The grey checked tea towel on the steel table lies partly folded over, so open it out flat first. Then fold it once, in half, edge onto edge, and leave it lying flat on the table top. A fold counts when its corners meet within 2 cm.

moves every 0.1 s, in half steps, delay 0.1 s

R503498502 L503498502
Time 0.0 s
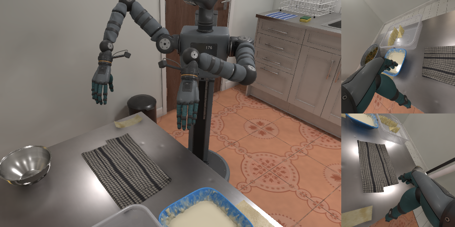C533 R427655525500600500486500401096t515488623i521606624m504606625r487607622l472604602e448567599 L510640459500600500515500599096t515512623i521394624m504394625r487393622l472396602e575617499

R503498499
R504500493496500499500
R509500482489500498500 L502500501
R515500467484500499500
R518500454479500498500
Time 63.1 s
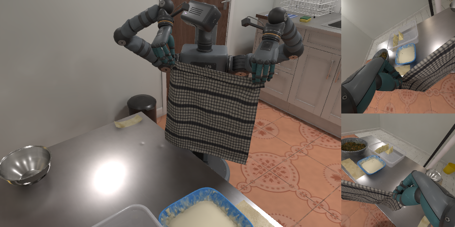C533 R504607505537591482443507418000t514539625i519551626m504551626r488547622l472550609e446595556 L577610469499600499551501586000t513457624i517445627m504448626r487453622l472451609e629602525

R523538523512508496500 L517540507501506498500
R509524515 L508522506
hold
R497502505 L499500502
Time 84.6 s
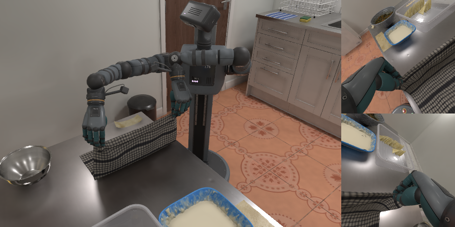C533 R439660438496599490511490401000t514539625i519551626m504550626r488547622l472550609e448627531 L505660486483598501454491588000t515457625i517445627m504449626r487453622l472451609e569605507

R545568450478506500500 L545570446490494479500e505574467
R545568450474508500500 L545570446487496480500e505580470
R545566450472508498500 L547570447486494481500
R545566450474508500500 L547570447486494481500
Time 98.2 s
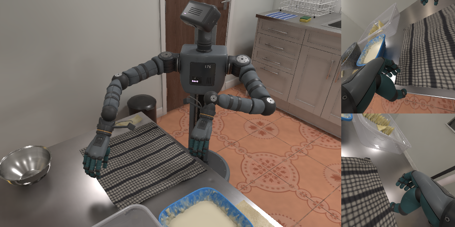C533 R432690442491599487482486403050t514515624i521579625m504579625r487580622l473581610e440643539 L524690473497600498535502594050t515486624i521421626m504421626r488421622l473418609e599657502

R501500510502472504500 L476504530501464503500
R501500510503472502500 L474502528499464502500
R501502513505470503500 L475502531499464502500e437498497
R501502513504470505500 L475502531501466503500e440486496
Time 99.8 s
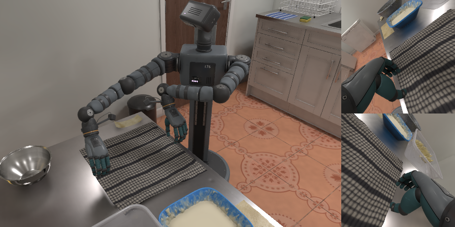C533 R430696449490599490558498419050t514515624i521579625m504579625r487580622l473581610e448644530 L499696498496600494442502581050t515486624i521421626m504421626r488421622l473418609e551643508

hold
hold
hold
hold
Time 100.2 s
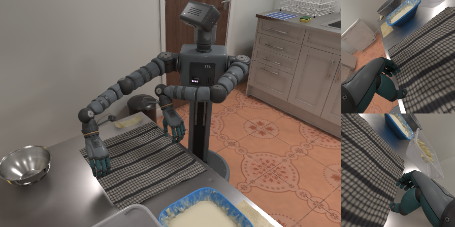C533 R429697450490599490558498418050t514515624i521579625m504579625r487580622l473581610e448645531 L499697500495600494442502582050t515486624i521421626m504421626r488421622l473418609e550644508

hold
R506498506
hold
R506498506
hold
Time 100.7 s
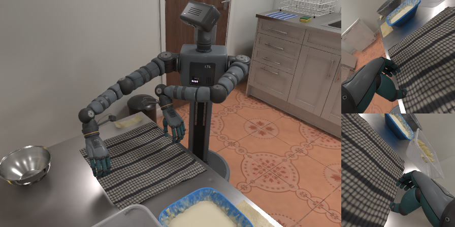C533 R430697450490599490558498418050t514515624i521579625m504579625r487580622l473581610e447645531 L498697500495600494442502582050t515486624i521421626m504421626r488421622l473418609e550644508

hold
R506522506 L503524499
R504544508500502500500 L505546496
R504540505 L504540498
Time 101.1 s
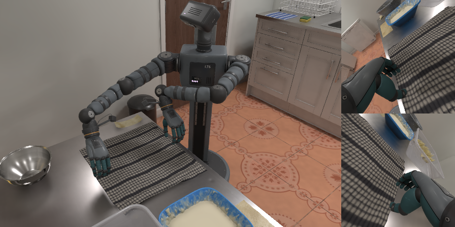C533 R430700450490599490558498418050t514515624i521579625m504579625r487580622l473581610e448647531 L499701500496600494442502582050t515486624i521421626m504421626r488421622l473418609e551646509

R505522503 L503524499
R506508506 L503510502500502500500
hold
Rt501499501
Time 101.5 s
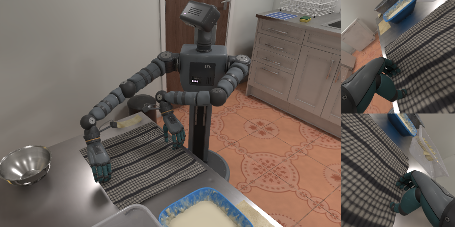C533 R430705450490599490557498418050t514515624i521579625m504579625r487580622l473581610e450648530 L499705499495600494443502582050t515486624i521421626m504421625r488421622l473418609e551648509

Lm500499500
hold
R504502505t502499500
Rt501502500i500497500m500497500r500497500l500499500 Lt500497500i500503500m500502500r500503500l500504500
Rt501505500i500495500m500495500r500495500l500497500 Lt500495500i500505500m500505500r500505500l500506500
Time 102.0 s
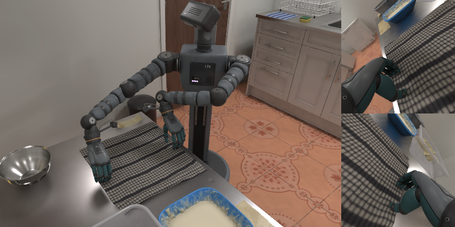C533 R430705450490599490557498418049t514515624i521579625m504579625r487579622l473581610e450648529 L499705499495600494443502582049t515486624i521421626m504421625r488421622l473419609e551648509

Rm500495500r500495500l500497500 L503502502i500505500r500505500l500506500
Rt501505500i500495500m500495500r500495500l500497500 Lt500495500i500506500m500505500r500506500l500506500
Rt501505500i500496500m500495500r500495500l500496500 Lt499496500i500505500m500505500r500506500l500506500
Rt501505500i500496500m500495500r500495500 L502502501t499496500i500506500m500505500r500506500l500505500
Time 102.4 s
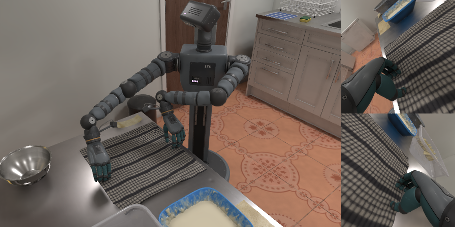C533 R429705451490599491557498418040t514518625i521573625m504572625r487572622l472577610e450648529 L499705499495600495443502582038t515481624i521429626m504427625r488429622l473428609e551648509

Rt501505500i500496500m500495500r500495500l500496500 Lt500496500i500506500m500505500r500506500l500505500
Rt501506500i500496500m500495500r500495500l500496500 Lt500495500i500506500m500505500r500506500l500505500
Rt501506500i500496500m500495500r500495500l500496500 Lt500495500i500506500m500505500r500506500l500505500
Rt501506500i500496500m500495500r500495500l500496500 Lt500495500i500506500m500505500r500506500l500505500
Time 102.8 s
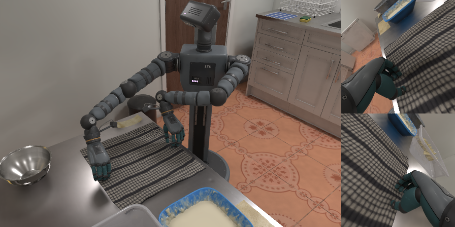C533 R429705450490599491557498418031t514521625i521568625m504566625r487566622l472572610e450648529 L499705499495600495443502582027t515477624i521436626m504434625r488436622l472434609e551648509

Rt501507500i500496500m500495500r500495500l500495500 Lt500495500i500506500m500505500r500506500l500505500
Rt501507500i500496500m500495500r500495500l500495500 Lt500495500i500506500m500504500r500506500l500505500
Rt501507499i500495500m500495500r500495500l500494500 L503504502t500495500i500506500m500504500r500506500l500505500
R506502506t501508499i500495500m500495500r500495500l500494500 Lt500495500i500506500m500504500r500506499l500505500
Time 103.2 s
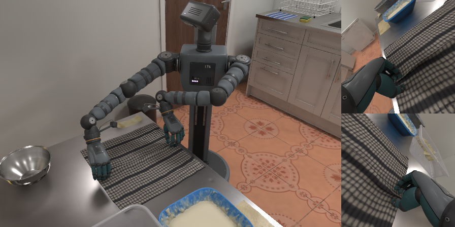C533 R430705450490599491557498418019t514527625i521563625m504560625r487560622l472566610e450648529 L499705499495600495443502582016t515472624i521443626m504439625r488444622l472440609e551648509

Ri500495500m500495500r500495500l500494500 Lt500494500i500507499m500504500r500506499l500505500
Rt501505500i500495500m500495500r500495500l500494500 L503502499t500494500i500507499m500504500r500505500l500505500
Rt500504500i500495500m500494500r500495500l500494500 Lt500494500i500506499m500504500r500504500l500505500
R503504507t500504500i500495500m500494500r500494500l500494500 Lt500494500m500504500r500504500l500505500
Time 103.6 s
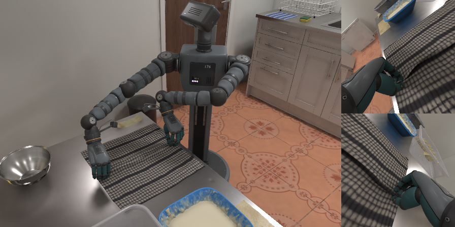C533 R430705450490599490557497418008t515533624i521558626m504554626r487554622l472559610e450648530 L499705499495600495443502582005t515467625i521450626m504444625r488450622l472446609e551648509

Rt500505500i500494500m500494500r500494500l501494500 Lt500494500i500503499m500504500l501505500
Rt500505500i500494499m500495499r500495500l501494500 Lt500493499m500505500
Rt500505500i500493499l500495499 Lt500492499m500505500
Rt500506500i500494499 Lt500497499m500505500
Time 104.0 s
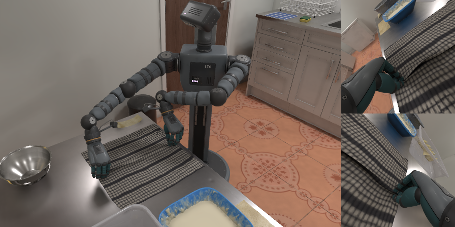C533 R430705450490599490557497418000t515537625i521553626m504549626r487548622l473551610e450648530 L499705499495600494443502582000t515463625i522451625m504448625r488453622l473451609e551648509

Rt500503499i500496499 Lt500495499i499503499m500501500
R501504506t501509497i499495498m501495498 L502502504t500490497i499505498m500502499
Rt501513495i499493497m501494497 Lt501486495i499507497m500502498
R503502507t501516495i499492497m501494497 Lt501485495m500503498
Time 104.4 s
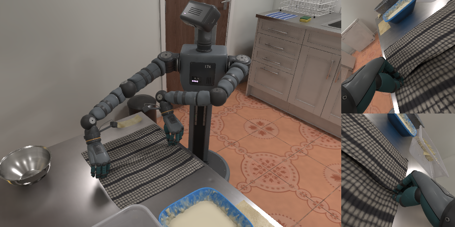C533 R430705450490599490557498418000t515537625i521551626m504549627r487547622l472549609e450648529 L499705499495600494443502582000t515461625i521453624m504449626r488453622l473451609e551648509

Rm500494497
L503502502
hold
hold
hold
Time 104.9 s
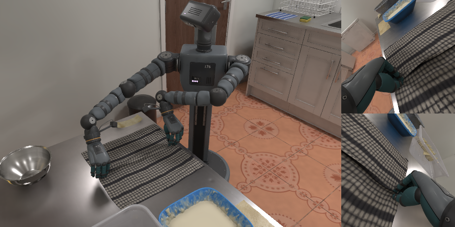C533 R430705450490599490557498418000t515538625i521552626m503549626r487547622l472549609e450648530 L499705499495600494443502582000t514460625i522453625m503449625r488453622l473451609e551648509

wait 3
R504490505 L503490502501502506500
R504474505t501518494i499489496m501494497 L504474501503504509500t502483494i498508497m501505498
R504452505499500502500t501519493 L506454499506508516500i498509497
R504436508498502503500t501514495i499491497m501495497 L506438502507510522500
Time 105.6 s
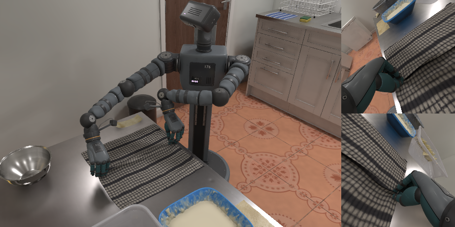C533 R430700450490599490557498418000t516538625i522552626m503548626r487547622l472549609e447647532 L499699499488599497446496584000t514460625i521452625m504448626r488453622l473451609e555646506

R504426508t500510497i499493498m501496498 L505428503510512525500e546454473
R502418508497502501500 L502422504510512525500e545430475
R497414512497500501500e496482502 L496418509509510523500e535418487
R491414518e490464508 L491416518508508520500e524414497
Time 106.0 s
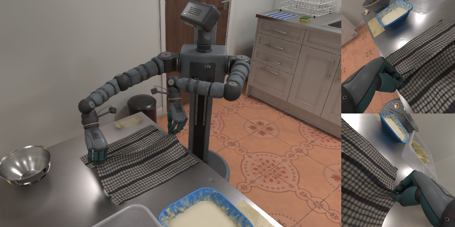C533 R429685451488599489556497417000t515538625i522551626m504548626r487547622l472549609e443642536 L498685500472596505454482587000t514460625i520453625m504449626r488453622l473451609e563637502

R487416523499500502500t500512496 L483414525506506516500e513410509
R481412526496500502500t500511497 L480414530504506515500e504408519
R481416528 L477418531503504514500e501412527
R481422533498500503500 L477424531503504514500e500426529
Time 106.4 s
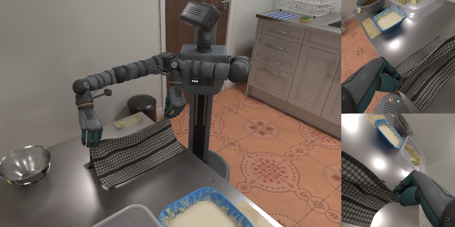C533 R425666456487598487556496418000t516538625i522551626m504548626r487547622l472549609e440634539 L494666505460591510461473588000t514460625i520453625m504449626r488453622l473451609e567616503

R480428534498500503500 L477430535503506514500e502438530
R480436534 L479436536503506514500e501444532
R481448533497502501500 L482448531504506512500e503454528
R486460529 L483460525502504511500e501464524
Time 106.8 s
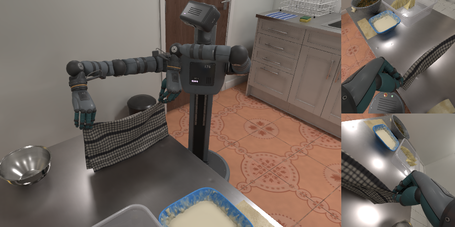C533 R419649463486598485556495417000t516538625i522551626m504548626r487547622l472549609e438626543 L487649514451586514468467589000t514460625i520453625m504449626r488453622l473451609e568598512

R492472519499500502500 L489474517500502507500e501476517
R497484512 L496486509499502504500e499486512
hold
L503498502
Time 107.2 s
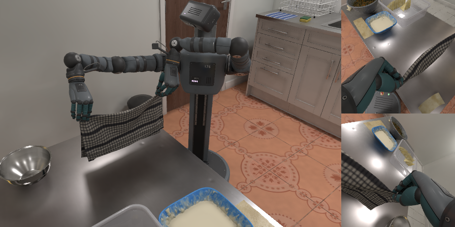C533 R417645466485598485556495417000t516538625i522551626m504548626r487547622l472549609e438624544 L485645516448584515471466589000t514460625i520453625m504449626r488453622l473451609e568594515

hold
hold
hold
hold
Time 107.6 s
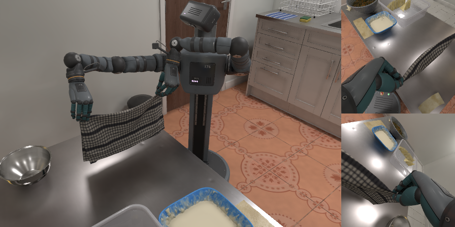C533 R417645466485598485556495417000t516538625i522551626m504548626r487547622l472549609e438624544 L485645516448584515471466589000t514460625i520453625m504449626r488453622l473451609e568594515

R503500502
L504498501
hold
hold
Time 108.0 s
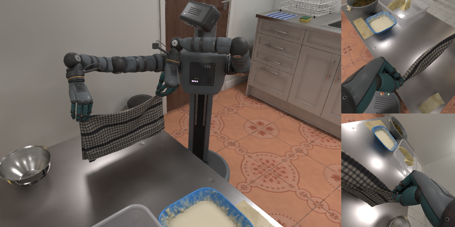C533 R417646466485598485556496417000t516538625i522551626m504548626r487547622l472549609e438624543 L486645516448584515471466589000t514460625i520453625m504449626r488453622l473451609e568594515

hold
R503498502
hold
hold
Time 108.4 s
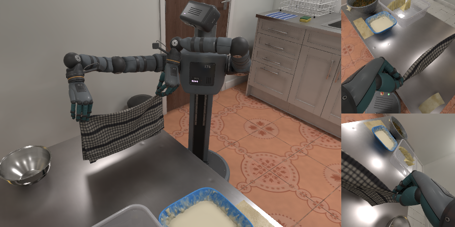C533 R417646466485598485556496417000t516538625i522551626m504548626r487547622l472549609e438624543 L486645516448584515471466589000t514460625i520453625m504449626r488453622l473451609e568594515

hold
hold
hold
hold
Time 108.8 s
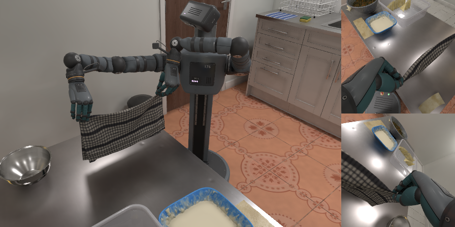C533 R417646466485598485556496417000t516538625i522551626m504548626r487547622l472549609e438624543 L486645516448584515471466589000t514460625i520453625m504449626r488453622l473451609e568594515

hold
hold
hold
hold
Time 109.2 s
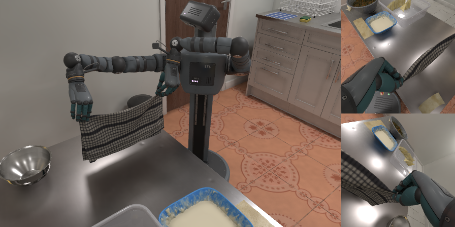C533 R417646466485598485556495417000t516538625i522551626m504548626r487547622l472549609e438624543 L486645516448584515471466589000t514460625i520453625m504449626r488453622l473451609e568594515

hold
hold
hold
hold
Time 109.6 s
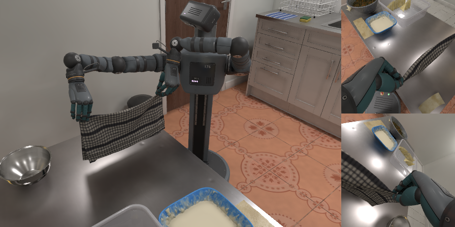C533 R417646466485598485556495417000t516538625i522551626m504548626r487547622l472549609e438624543 L486645516448584515471466589000t514460625i520453625m504449626r488453622l473451609e568594515

hold
hold
hold
R503514502501500498500 L501506503501500498500
R503528502504500498500 L501514503504500498500
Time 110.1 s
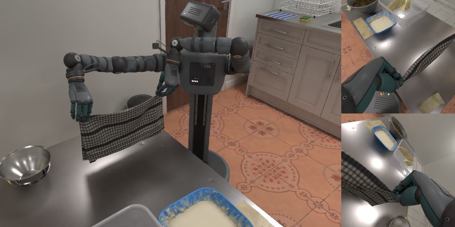C533 R417647465486598485556496417000t516538625i522551626m504548626r487547622l472549609e438624543 L485646516448584515471466589000t514460625i520453625m504449626r488453622l473451609e568594515

R507532497504498498500 L505520496502500497500
R515530488 L512522489499498494500
R527530474 L522524474497496491500
R534528463 L531524463494492484500
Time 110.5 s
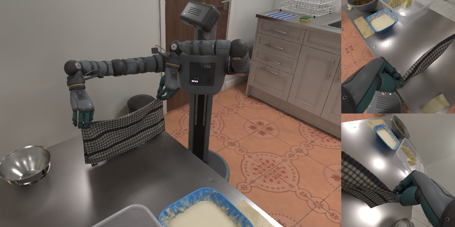C533 R419653463487598487557496418000t516538625i522551626m504548626r487547622l472549609e439627542 L487650514451586515469466589000t514460625i520453625m504449626r488453622l473451609e568596514

R538526458497502501500 L535526458492492483500
R536528459 L534528460492492483500e497516491
R535530461496502502500 L534530460492492483500e494532479
R536534459496502502500 L532532459492492483500e493544474
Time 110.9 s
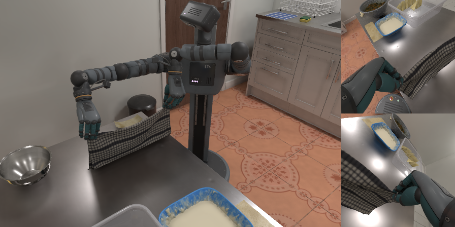C533 R427661452486598485556495417000t516538625i522551626m504548626r487547622l472549609e443630536 L495658503464593507459477588000t514460625i520453625m504449626r488453622l473451609e568600511

R536538459496502502500 L533540457493492481500e495544475
R536544459494504501500 L534548455495492482500e495550475
R539552459493504503500 L537556455495492482500e500562471
R540558457492504504500 L538562453493492481500e502570472
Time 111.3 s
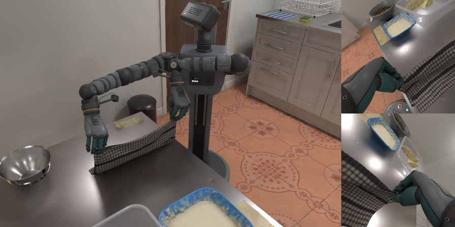C533 R434669443485597483554494416000t516538625i522551626m504548626r487547622l472549609e446634532 L502667493475597502452486586000t514460625i520453625m504449626r488453622l473451609e568608507

R541560455489506505500 L538566450492492483500e500566478
R539564456489506505500 L539570449494492484500e503572481
R540564457487508506500t500512496i499493498 L539570452497494483500e507578483
R539562459486508507500t500511496 L538570453495494485500e505574489
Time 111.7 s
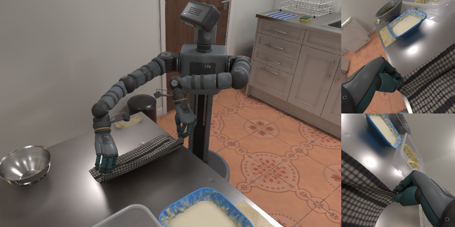C533 R442684432481595477551490414000t516538625i522551626m504548626r487547622l472549609e451641527 L510682482488599497446496584000t514460625i520453625m504449626r488453622l473451609e569623501

R536558464484508506500t500513496 L536564457497496491500
R534554467481510507500t500511497 L534560460
R530548472483510508500 L529550467498500499500
R526538479483508508500 L525542473
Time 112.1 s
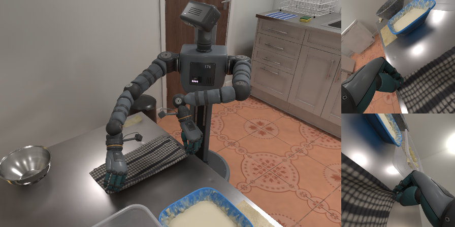C533 R450698422473590466545481413000t516538625i522552626m504549626r487547622l472549609e458650524 L519698471495600495444501583000t514460625i520453625m504449626r488453622l473451609e573636499

R519528486486506507500 L519530479
R514518493489504505500 L514520486500502500500
R508506498 L508510496
R505500503
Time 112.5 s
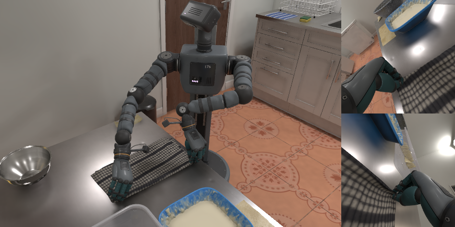C533 R452703419469586460543475413000t516538625i522552626m504549626r487547622l472549609e460654523 L522703467495600496444501583000t514460625i520453625m504449626r488453622l473451609e575639499

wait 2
L502498501
hold
R503494509
hold
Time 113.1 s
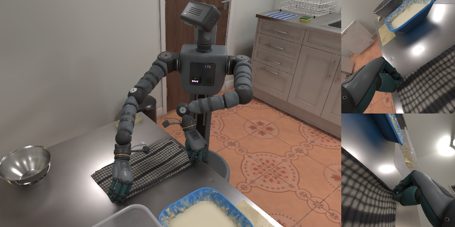C533 R452703419469586460543475413000t516538625i522552626m504549626r487547622l472549609e460654524 L522703467495600496444501583000t514460625i520453625m504449626r488453622l473451609e575639499

hold
hold
R505496503t500508497i499495498m500498498r500502500l500502501 Lt502487495i500505498m500502498r499497501l498497501
Rt500498499i499506501m500509500r500508500l498510502 L503498499t501504500i501488503m500488501r498484502l496486503
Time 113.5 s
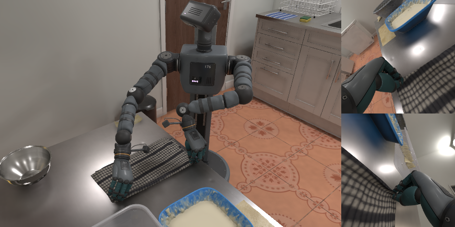C533 R452703419469586460543475413000t516538625i522552626m504549626r487547622l472549609e459654524 L521703467495600496444501583000t514460625i520453625m504449626r488453622l473451609e575639499

R505496503t499486500i499516501m500519500r498522500l499520501 L504498498t501525501i502468503m500473501r498466502l497472502
R506496502t500482500i499520500m500521500r499523500l500521500 L506496499t502529501i502463501m500469500r499468499l501467499
R508494503i500516499m500515499r501516500 L506496499t501525499i499475498m500479499r501480498
R508494503m500508499r502508500l501508499 Li499489498r502492498l503489498
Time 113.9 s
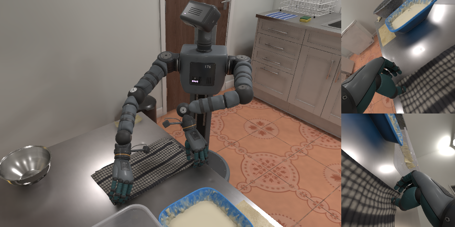C533 R453702418469586460543475413032t515523625i521571626m504570626r486571622l471572610e461653523 L522702467495600496444501583052t515486625i522419627m504418626r486418622l471417610e576639498

R505496503i500503499l501504499 L503498499t500505499i499497499l502496499
R507492504 L504494498
R510470507 L505470496499502502500
R514446514501498498500 L504448498497506501500
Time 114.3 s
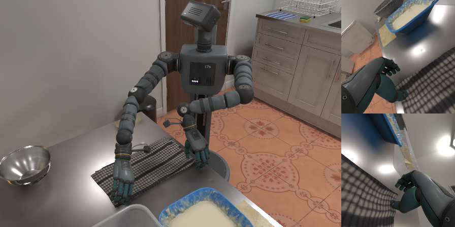C533 R453700418469586460543475413038t515521625i521573625m504573625r488574622l472576609e460652523 L522699466495600495445501583060t515491624i521416626m504416626r488416622l473413609e577637498

R523446537502492497500e449472526 L499450504496518499500
R530460560504488493500 L493462510493528500500
R535476571506486492500 L489476509493532500500e517478499
R539486571506486492500 L490486508493534500500e517484499
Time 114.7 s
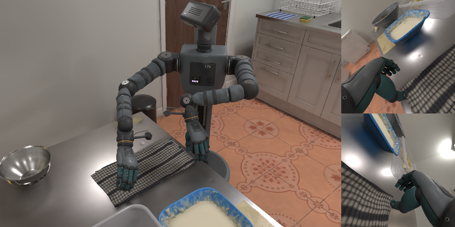C533 R459691428476588460548476416038t515521625i521574625m504573625r488574622l472576609e447647532 L521691467494599492461505592060t515491624i521416626m504416626r488416622l473413609e580631498

R541494568506486492500 L493494507492534502500e524490499
R541498565507486490500 L494498506492534502500
R539500564508484491500 L494500506493534500500
R538498566507484493500 L494498506493534500500
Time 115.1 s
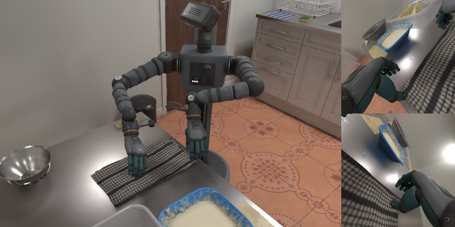C533 R467690441484591462555476420038t515521625i521574625m504573625r488574622l472576609e440647540 L519690467491599488483510598060t515491624i521416626m504416626r488416622l473413609e585630498

R538498566506484492500 L494500506492534502500
R539500564507486490500 L493500507492534502500
R539498564507486490500 L494500506492534502500
R539498564506486492500e486492529 L494498506492534502500
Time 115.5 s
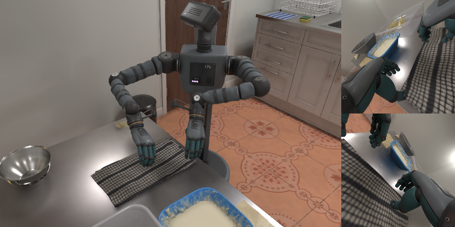C533 R476690457496594465563475426038t515521625i521574625m504573625r488574622l472576609e434647551 L517690468486598485513517598060t515491624i521416626m504416626r488415622l473413609e592630498

R539500564506484492500e488490526 L494498506493534500500
R539498564506484492500 L494498506492534502500
R537498563507486493500 L495500504492534502500e524500504
R537498563507486493500 L494500506493534500500
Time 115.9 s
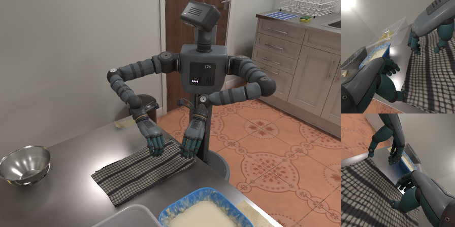C533 R484690470504595468569474432038t515521625i521574625m504573625r488574622l472576609e432645557 L515690469482597483535522591060t515491624i521416626m504416626r488415622l473413609e597630499

R539500564506484492500 L492498504492534502500
R539500564507484490500 L494500506492534502500
R539498561508486491500 L495500504490534501500
R539498561507486493500 L495498504492534502500e514494504
